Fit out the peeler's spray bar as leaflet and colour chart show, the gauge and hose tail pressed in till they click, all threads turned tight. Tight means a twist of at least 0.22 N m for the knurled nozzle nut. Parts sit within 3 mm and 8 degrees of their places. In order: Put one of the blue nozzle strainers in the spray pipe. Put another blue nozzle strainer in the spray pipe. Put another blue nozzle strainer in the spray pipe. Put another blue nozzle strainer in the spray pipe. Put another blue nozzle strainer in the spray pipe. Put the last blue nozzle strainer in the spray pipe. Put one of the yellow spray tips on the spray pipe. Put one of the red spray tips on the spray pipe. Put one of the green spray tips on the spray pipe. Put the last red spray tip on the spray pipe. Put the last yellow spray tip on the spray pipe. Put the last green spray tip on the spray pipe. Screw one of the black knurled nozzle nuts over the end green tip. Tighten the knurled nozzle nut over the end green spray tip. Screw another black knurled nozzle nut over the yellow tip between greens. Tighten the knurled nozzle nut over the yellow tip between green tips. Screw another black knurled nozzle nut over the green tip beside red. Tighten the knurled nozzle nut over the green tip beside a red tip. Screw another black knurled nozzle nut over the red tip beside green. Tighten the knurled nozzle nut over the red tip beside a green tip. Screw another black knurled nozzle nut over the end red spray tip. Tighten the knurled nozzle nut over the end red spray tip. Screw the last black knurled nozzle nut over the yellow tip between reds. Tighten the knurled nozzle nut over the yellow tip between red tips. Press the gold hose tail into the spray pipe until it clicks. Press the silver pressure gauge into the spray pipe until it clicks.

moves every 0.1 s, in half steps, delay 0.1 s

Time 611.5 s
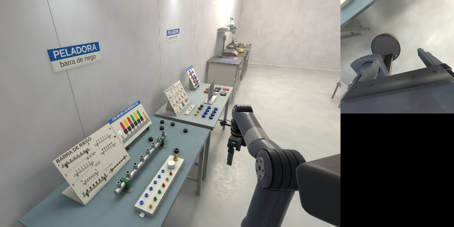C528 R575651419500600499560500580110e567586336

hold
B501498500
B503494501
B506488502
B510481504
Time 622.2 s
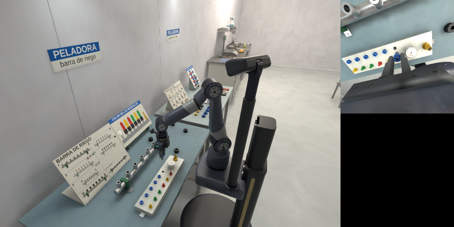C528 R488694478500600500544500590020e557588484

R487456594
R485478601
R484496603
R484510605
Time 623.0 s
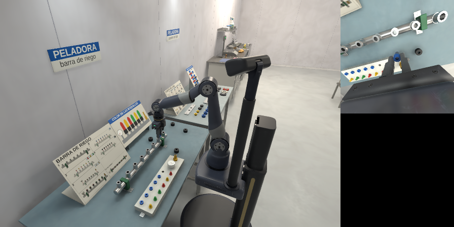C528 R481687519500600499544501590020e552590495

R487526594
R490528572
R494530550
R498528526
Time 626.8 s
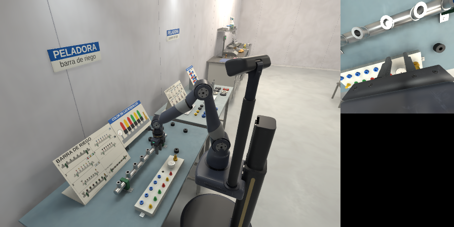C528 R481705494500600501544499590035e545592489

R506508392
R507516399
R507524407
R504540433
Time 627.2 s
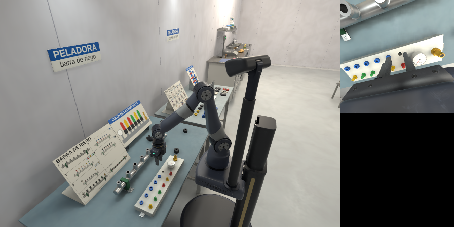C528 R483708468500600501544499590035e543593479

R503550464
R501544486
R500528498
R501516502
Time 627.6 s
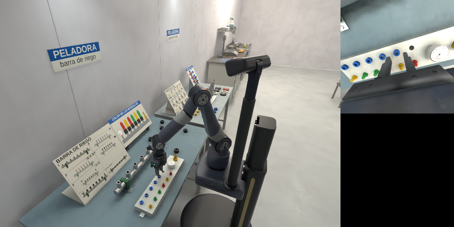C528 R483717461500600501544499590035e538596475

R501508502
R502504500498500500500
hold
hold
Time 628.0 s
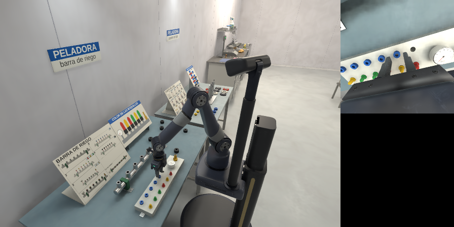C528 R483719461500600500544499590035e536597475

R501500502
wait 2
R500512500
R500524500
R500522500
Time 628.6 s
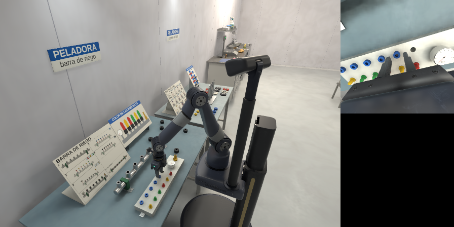C528 R483721461500600500544500590035e535597475

R500514502
hold
hold
R502498500
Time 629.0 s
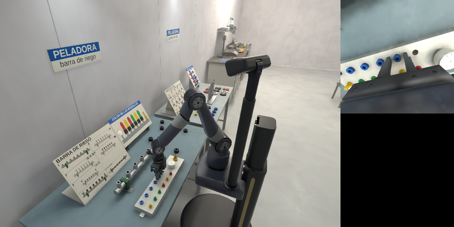C528 R482724461500600500544500590035e532599474

R502498500500500502480
hold
R501498502500500500500
hold
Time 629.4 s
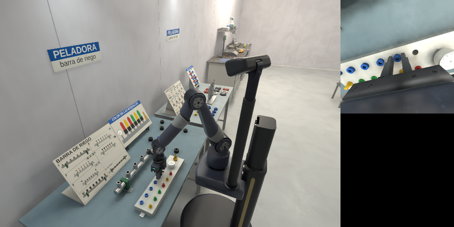C528 R482724461500600500544500590020e533599474

R502500500
hold
R502488500500500500494
R501466502
R501440502
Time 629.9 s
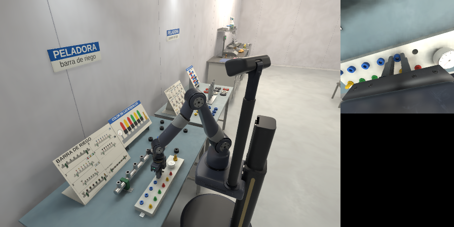C528 R482722461500600500544500590020e533599474

R501414504
R497396512
R492396523
R484402537
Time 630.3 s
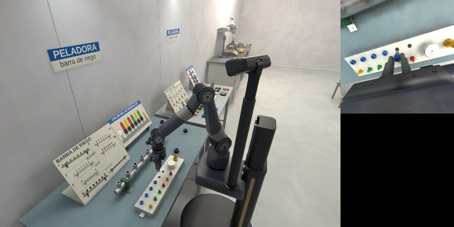C528 R482704462500600500544500590020e544593478

R476412556
R467430572
R462454587
R458480595
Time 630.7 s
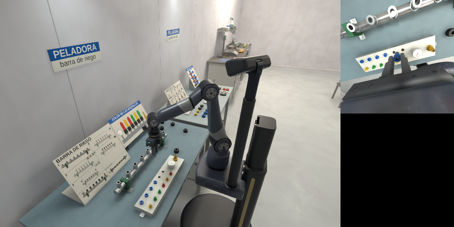C528 R475686478500600500544500590020e550590484

R455498598
R457512598
R457524598
R466534580
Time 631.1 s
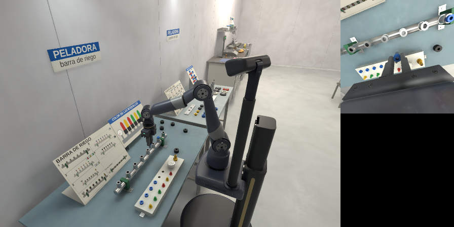C528 R467687496501600499544500590020e544593489

R476546556
R488546532
R497534512
R501520502
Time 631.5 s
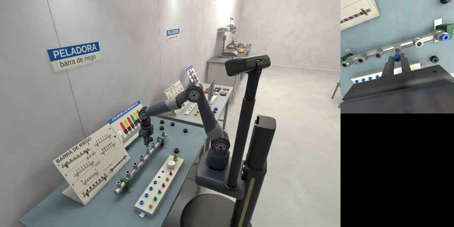C528 R462696507501600500544500590020e535597494

R502512500
R502506500
hold
hold
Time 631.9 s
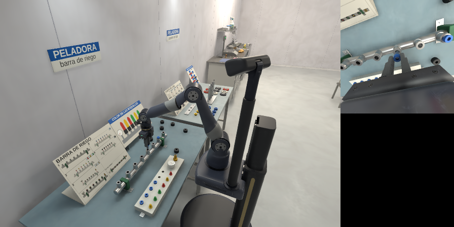C528 R462699507500600500544500590020e534598494

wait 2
R500512500
R500526502
R501534502
R502534500
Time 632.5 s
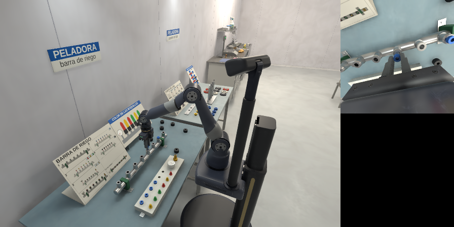C528 R461702507500600500544500590020e532599494

R502524500
R502514500
R502506500
hold
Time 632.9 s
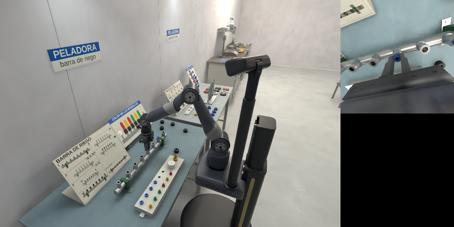C528 R461707507500600500544500590020e529600495

hold
R502500500500500500515
hold
hold
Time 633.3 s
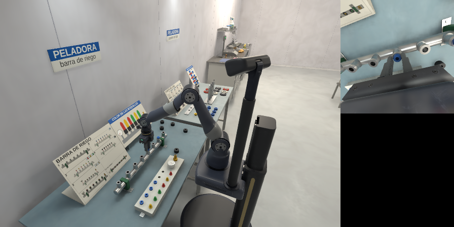C528 R461707507500600500544500590030e529600495

hold
R502488499
R503470497
R504466483
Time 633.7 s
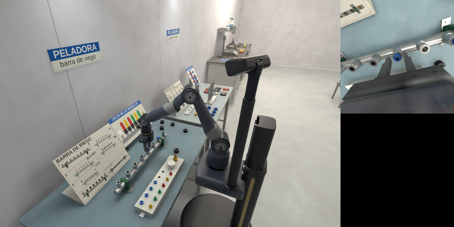C528 R461705506500600500544500590035e531599494

R508480459
R513496431
R517504407
R519508393
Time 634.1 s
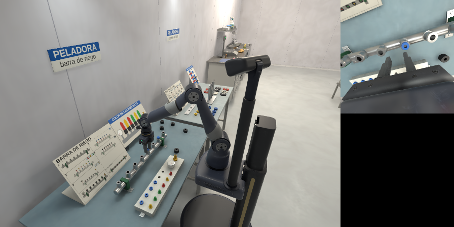C528 R463703495500600500544500590035e533598491

R519508391
R519508393
R519508393
R519510391
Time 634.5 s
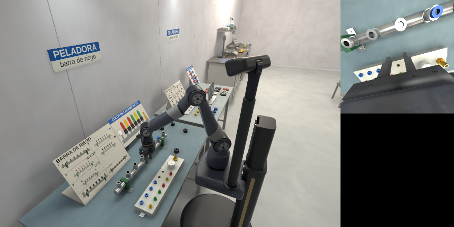C528 R467705469500600501544499590035e535597479

R518508395
R518512397
R519518400
R515532417
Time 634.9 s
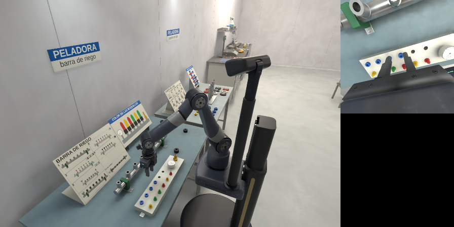C528 R470707449500600501544499590035e534598472

R509548447
R504550474
R502538490
R502522499
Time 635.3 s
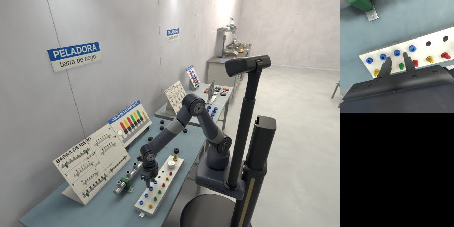C528 R471717438500600501544499590035e530603465

R503512503
R501506502
hold
hold
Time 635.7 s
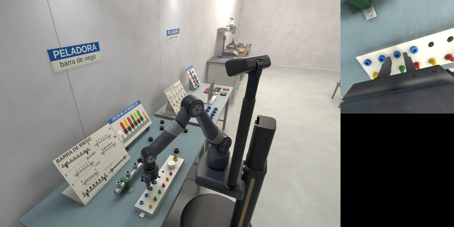C528 R471720438500600500544500590035e528604464

hold
R500512502
R500524502
R501524502
R501514502
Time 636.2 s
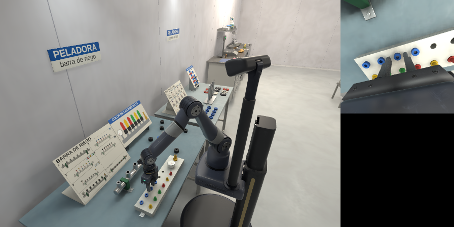C528 R471723438500600500544500590035e526606463

R502506500
R502502500
hold
R501498502500500500480
hold
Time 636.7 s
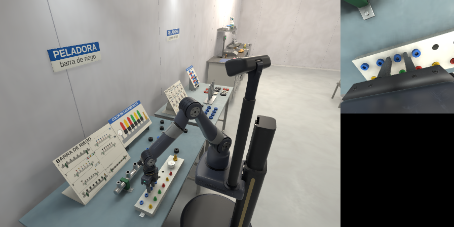C528 R471725438500600500544500590035e526606463

hold
hold
hold
hold
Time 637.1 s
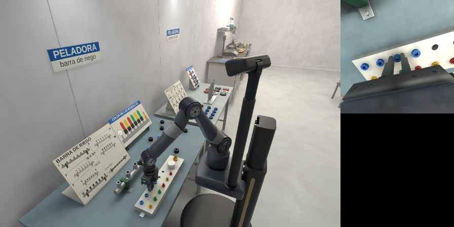C528 R471724439500600500544500590020e526606463

R502496500500500500494
R502480500
R500456500
R500428502
R499412506
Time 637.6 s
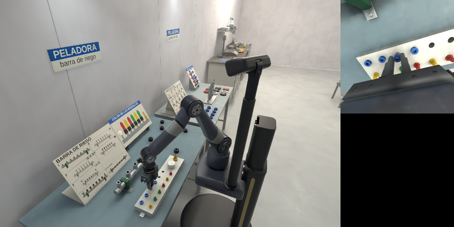C528 R471716438500600500544500590020e530603465

R495402513
R487400519
R476408531
R466418547
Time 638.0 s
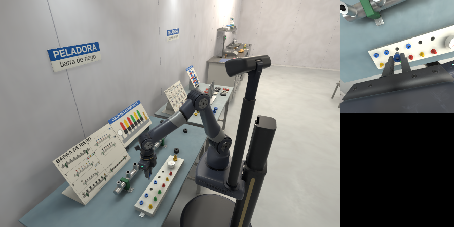C528 R468695443500600500544500590020e537597470

R453438563
R445462573
R439486580
R438504581
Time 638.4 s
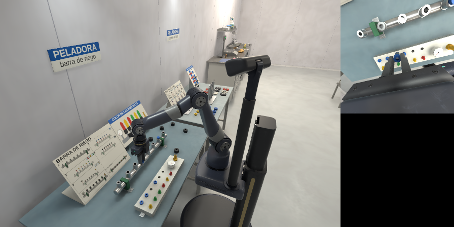C528 R456686457501600500544500590020e533598476

R444518577
R450528570
R463540548
R481544526
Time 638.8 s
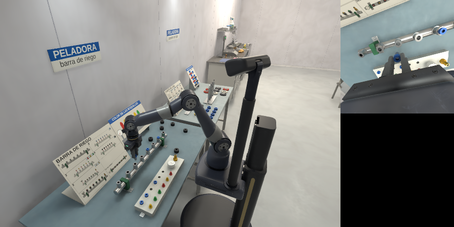C528 R445692471501600500544500590020e524604480

R495536511
R501522504500500502500
R502512500
R502506500
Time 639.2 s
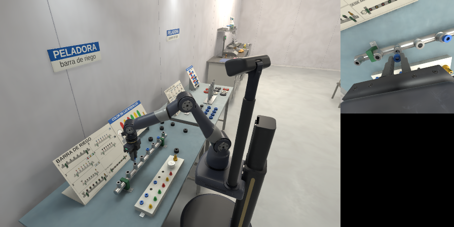C528 R444698473500600500544500590020e522606480

hold
R504500501
hold
hold
